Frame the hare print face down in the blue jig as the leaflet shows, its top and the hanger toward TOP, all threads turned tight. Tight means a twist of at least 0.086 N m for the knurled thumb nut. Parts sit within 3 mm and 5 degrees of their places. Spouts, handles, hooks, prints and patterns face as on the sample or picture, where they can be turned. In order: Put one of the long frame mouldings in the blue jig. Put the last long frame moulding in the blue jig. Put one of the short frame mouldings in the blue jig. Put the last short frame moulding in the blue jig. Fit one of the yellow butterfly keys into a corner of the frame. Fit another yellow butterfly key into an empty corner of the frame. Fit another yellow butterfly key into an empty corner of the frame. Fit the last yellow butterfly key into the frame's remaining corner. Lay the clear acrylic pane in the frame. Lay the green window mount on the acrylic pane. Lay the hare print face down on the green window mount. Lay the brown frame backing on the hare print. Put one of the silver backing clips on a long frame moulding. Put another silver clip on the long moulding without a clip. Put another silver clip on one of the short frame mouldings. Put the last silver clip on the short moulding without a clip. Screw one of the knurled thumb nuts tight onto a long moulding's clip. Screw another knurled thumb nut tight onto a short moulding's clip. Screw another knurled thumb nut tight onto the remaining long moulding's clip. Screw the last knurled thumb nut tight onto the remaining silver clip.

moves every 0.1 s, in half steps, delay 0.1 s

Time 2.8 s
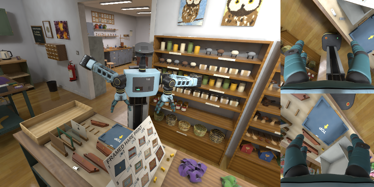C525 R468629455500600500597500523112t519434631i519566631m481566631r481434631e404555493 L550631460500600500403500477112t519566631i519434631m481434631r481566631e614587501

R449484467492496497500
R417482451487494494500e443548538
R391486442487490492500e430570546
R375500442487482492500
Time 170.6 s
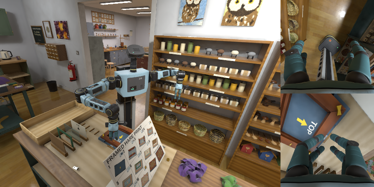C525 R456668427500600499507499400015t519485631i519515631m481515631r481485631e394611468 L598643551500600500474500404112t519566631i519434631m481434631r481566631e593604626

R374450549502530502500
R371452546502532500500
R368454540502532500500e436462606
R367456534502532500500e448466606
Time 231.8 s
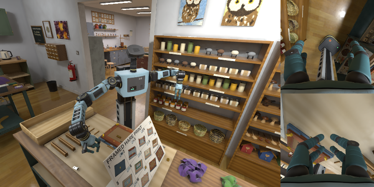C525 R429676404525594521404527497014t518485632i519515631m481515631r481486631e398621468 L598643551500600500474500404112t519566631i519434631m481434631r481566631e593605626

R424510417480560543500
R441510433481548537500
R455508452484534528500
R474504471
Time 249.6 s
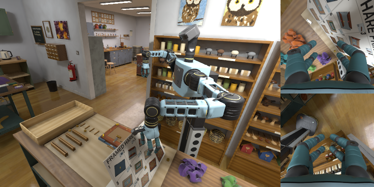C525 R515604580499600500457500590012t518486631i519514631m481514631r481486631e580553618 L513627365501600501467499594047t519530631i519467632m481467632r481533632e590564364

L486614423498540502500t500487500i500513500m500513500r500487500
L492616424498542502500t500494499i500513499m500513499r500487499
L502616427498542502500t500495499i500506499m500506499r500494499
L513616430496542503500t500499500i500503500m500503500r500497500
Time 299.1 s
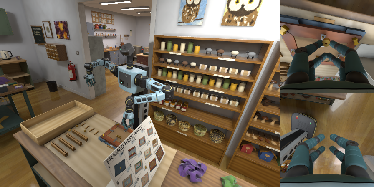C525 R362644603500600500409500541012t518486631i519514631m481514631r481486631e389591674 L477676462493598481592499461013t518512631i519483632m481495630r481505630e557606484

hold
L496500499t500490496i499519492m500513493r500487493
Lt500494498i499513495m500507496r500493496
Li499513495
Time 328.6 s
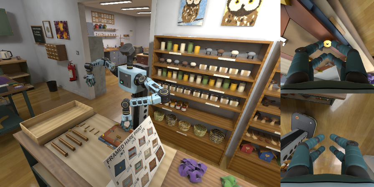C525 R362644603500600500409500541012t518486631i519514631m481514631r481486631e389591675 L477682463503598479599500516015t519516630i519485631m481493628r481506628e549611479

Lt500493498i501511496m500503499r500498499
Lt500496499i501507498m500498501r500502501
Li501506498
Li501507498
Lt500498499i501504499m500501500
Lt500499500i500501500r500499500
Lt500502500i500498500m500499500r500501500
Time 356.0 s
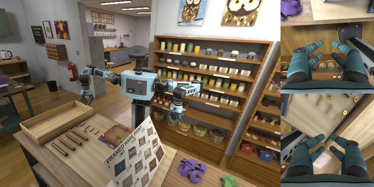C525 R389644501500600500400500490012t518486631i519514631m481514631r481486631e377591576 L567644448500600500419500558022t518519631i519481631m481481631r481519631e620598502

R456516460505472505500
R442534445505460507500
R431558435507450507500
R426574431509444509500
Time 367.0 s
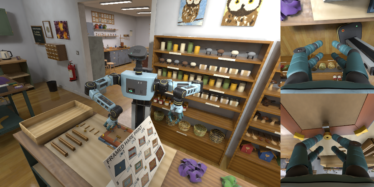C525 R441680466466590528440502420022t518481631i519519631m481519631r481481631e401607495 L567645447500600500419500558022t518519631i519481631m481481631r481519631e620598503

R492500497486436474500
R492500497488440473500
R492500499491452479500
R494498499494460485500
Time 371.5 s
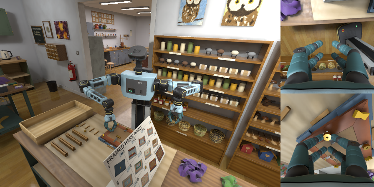C525 R446681460509598481591500542015t518485631i519516631m481508628r481492628e381613516 L567644448500600500418500558022t518519631i519481631m481481631r481519631e620598502

R486500502500608500500t500507498i500488496m500495498r500505498e512506482
R490500503498570500500
Ri500489496r500503498
Rt500506498i500491497m500499500r500501500
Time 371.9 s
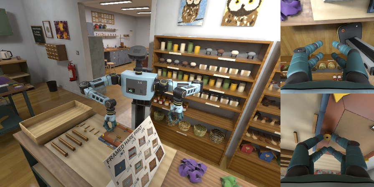C525 R443681460494598480597500474015t518485631i519515631m481507628r481493628e383615513 L567644448500600500419500558022t518519631i519481631m481481631r481519631e620598503

Rt500505498i500492497
Rm500500499r500500501
Ri500493497m500500499
Rt500503499i500496499m500499500
Rt500501500i500500501m500500501
Rt500498500i500502500m500502500r500498499
Rt500497500i500503500m500504500r500497499
Rt500497500m500503500
Rr500498500
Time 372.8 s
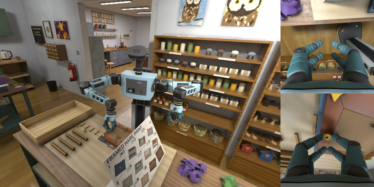C525 R443681460494598480596500472019t518482631i519518631m481509628r481491628e384615513 L567644448500600500419500558022t518519631i519481631m481481631r481519631e620598503

Rt500499500i500500499m500505502r500494502
Ri500499500m500507502r500493502
Ri500500501m500507502r500493502
hold
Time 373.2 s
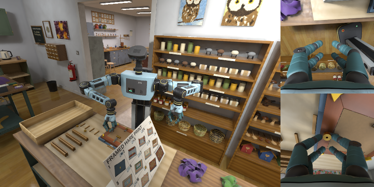C525 R443682460494598480596500472022t518480631i519518630m481514630r481486629e384615513 L567644448500600500419500558022t518519631i519481631m481481631r481519631e620598503

R500494502500486500500i500501500m500503501r500497501
R504486499500460500500
R508482501502424500500
R514486502502388500500
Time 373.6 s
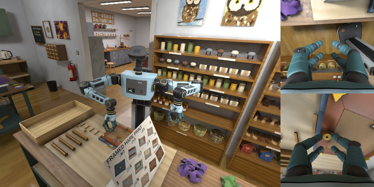C525 R443681460494598480597500475022t518480631i519519631m481518631r481482630e383614513 L567645448500600500419500558022t518519631i519481631m481481631r481519631e620598503

R517494506500364500500e486486518
R517498508500350498500e490486514
R516498512500346498500e491484509
R512498516500344500500
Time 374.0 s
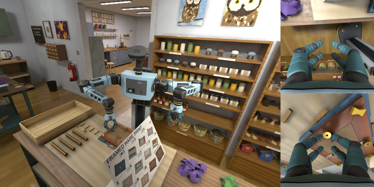C525 R446679460509598482589500545023t518480631i519519631m481519631r481482631e381612516 L567645448500600500419500558022t518519631i519481631m481481631r481519631e620598503

R511498519498344500500
R507500521498344500500
R503500524500344498500
R497500525500344500500
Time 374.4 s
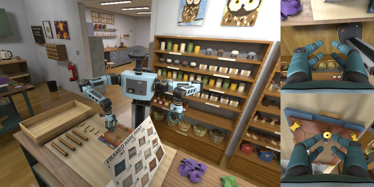C525 R448679463520598496522500598023t518480631i519519631m481519631r481482631e381611516 L567644448500600500419500558022t518519631i519481631m481481631r481519631e620598503

R493498521500344500500
R489498520500344500500e524494467
R486498516500344500500e524490467
R482500515500344500500
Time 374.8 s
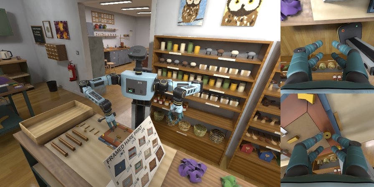C525 R448679467516598513439500579023t518480631i519519631m481519631r481482631e384611512 L567644448500600500419500558022t518519631i519481631m481481631r481519631e620598503

R479500509500346500500
R478500505500346500500
R480498501500344500500
R479498497500344500500
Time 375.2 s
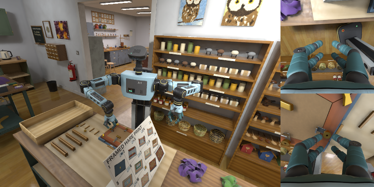C525 R444679468501598521400500504023t518480631i519519631m481519631r481482631e388610507 L567645448500600500419500558022t518519631i519481631m481481631r481519631e620598503

R483498492500344500500e514484484
R482500488500346502500e507480491
R488500485500344500500e505476493
R492500483500344500500
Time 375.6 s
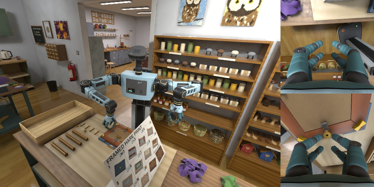C525 R441679467485598513434500425023t518480631i519519631m481519631r481482631e390608504 L567644448500600500419500558022t518519631i519481631m481481631r481519631e620598503

R496500482500344500500
R500502482500346500500
R502506486500358502500
R504508487500378502500
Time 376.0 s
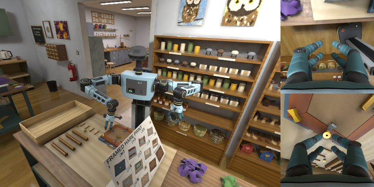C525 R440680463480598497516500401023t518480631i519519631m481519631r481482631e389605505 L567645448500600500418500558022t518519631i519481631m481481631r481519631e620598503

R505506493500412500500
R504504497500450500500
hold
R500500502
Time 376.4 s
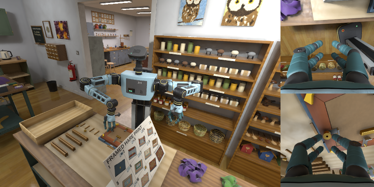C525 R441681461485598486567500426023t518480631i519519631m481519631r481482631e387604507 L567644448500600500419500558022t518519631i519481631m481481631r481519631e620598503

hold
hold
R498502502t500505500i500496500m500496500r500504500
R498504502498504498500
R497504505498526498500i500496500
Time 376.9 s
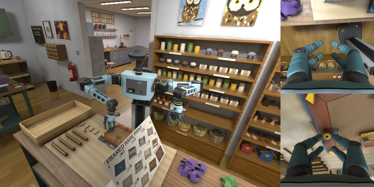C525 R441681461485598486569500427019t518482631i519518631m481517631r481483631e387604507 L567645448500600500419500558022t518519631i519481631m481481631r481519631e620598503

R495502509498556500500t500504499i500494498m500493498r500506498
R494500513500596500500t500509496i500485494m500486494r500514494
R494500517500626500500t500512494i500481491m500483491r500517492
R497500521500644500500t500509496i500484493m500489495r500510495e518514481
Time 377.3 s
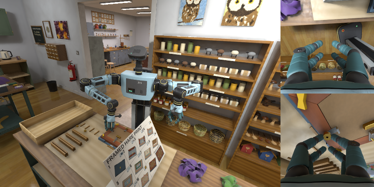C525 R440681462481598491540500408015t518485631i519515630m481507628r481492628e388605506 L567645448500600500419500558022t518519631i519481631m481481631r481519631e620598503

R499500522500652500500t500511496i500484494r500507497e511512488
R503498524500654500500m500492497
R507500521500656500500t501512496i500483494r500508497
R513500518500656500500t501511496i500483493
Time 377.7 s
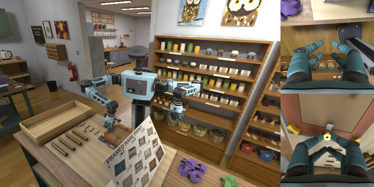C525 R440681466481598509458500409014t518485630i519515630m481506627r481494627e390607504 L567645448500600500419500558022t518519631i519481631m481481631r481519631e620598503

R514500516500656500500t500510496i500484493m500493497r500507497
R518500512500654500500t500509497i500485494m500494498r500505498
R519500507500654500500t500508497i500486495m500495498r500504498e486508516
R521500503500654500500t500508498i500487496m500496499r500503499e483506521
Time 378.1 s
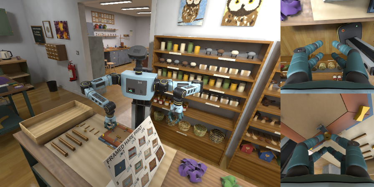C525 R443681468495598520403500475014t518485630i519515631m481506628r481494628e389611505 L567645448500600500419500558022t518519631i519481631m481481631r481519631e620598503

R520500499500656500500t500507498i500488496m500497499
R517500494500656500500i500489496m500498499r500502499
R515500490500656500500t500505498i500490496m500499499r500501499
R512500486500656500500i500491497m500500499r500499500
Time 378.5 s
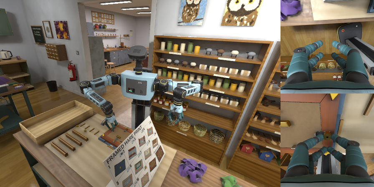C525 R447681468511598517419499559015t518485631i519516631m481506628r481493628e386612509 L567645448500600500418500558022t518519631i519481631m481481631r481519631e620598503

R510500485500656498500t500504499i500492498m500501500
R504500483500656498500t500505499i500492497
R500500482500654498500t500506498i500490496m500498499r500502499e485502524
R496500482500654498500e488496518
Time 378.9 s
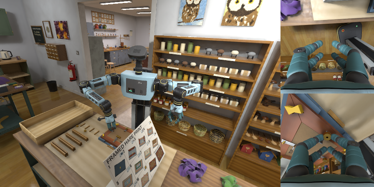C525 R449681464520598502494500600015t518484631i519515631m481507628r481492628e383614514 L567644448500600500419500558022t518519631i519481631m481481631r481519631e620598503

R492500483500654500500i500491497r500502500
R488500485500656500500m500499500r500501500
R484500488500656498500
R483500492500656498500
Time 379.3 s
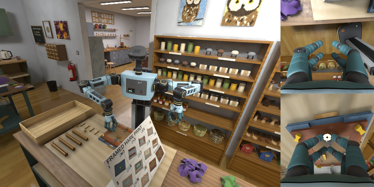C525 R447681461514598486572500569015t518485631i519516631m481507628r481493628e381613516 L567645448500600500418500558022t518519631i519481631m481481631r481519631e620598503

R479500495500652498500
R482500500500634500500e514512482
R486500502498610500500e514508482
R490500503498570500500t501505499
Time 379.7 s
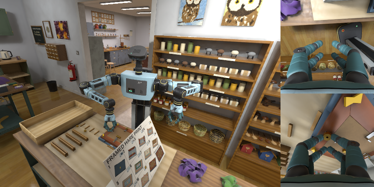C525 R444682460499598480600499494015t518485631i519516631m481507628r481493628e382616515 L567644448500600500419500558022t518519631i519481631m481481631r481519631e620598503

Ri500491497
hold
Ri500492497m500499500r500500501
Rt500504498i500493497m500501500r500499500
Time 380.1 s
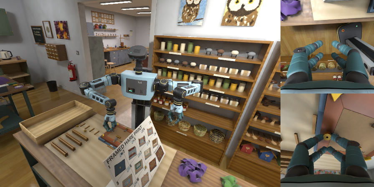C525 R443681460495598480596500472015t519484631i519516631m481507628r481492628e383616514 L567645448500600500419500558022t518519631i519481631m481481631r481519631e620598503

R500500502500500500500i500494498r500499501
Rt500503499m500502501r500498501
Rt500502499i500497499m500501500r500499500
Rt500501500i500500501m500499500r500501500
Rt500498500i500502500m500501500r500499500
Rt500497500i500504500m500503500r500497500
hold
Ri500501500m500504500r500496500
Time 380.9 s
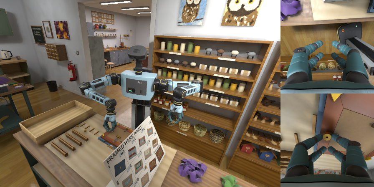C525 R443682460494598480596500472021t519481631i519518631m481510629r481490629e384616514 L567645448500600500419500558022t518519631i519481631m481481631r481519631e620598503

Rm500506501r500495501
Rr500495501
Rm500505501r500496501
Rm500504501r500496501
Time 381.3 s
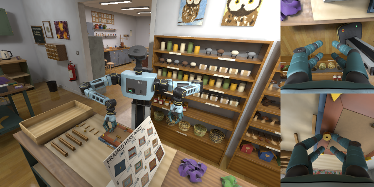C525 R443682460494598480596500472022t519481631i519519631m481515630r481485630e384616514 L567644448500600500419500558022t518519631i519481631m481481631r481519631e620598503

Rm500503501
hold
R500494502500486500500
R504486501500460500500
R508482501500424500500
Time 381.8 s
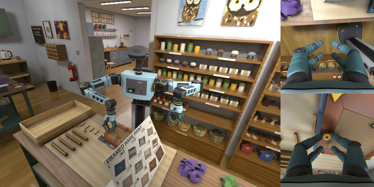C525 R443682460495598480596500473022t519481631i519519631m481518631r481482631e384616514 L567645448500600500419500558022t518519631i519481631m481481631r481519631e620598503

R514486502500388500500
R517492506500364500500
R517498510500350500500e489482512
R516500514500346500500
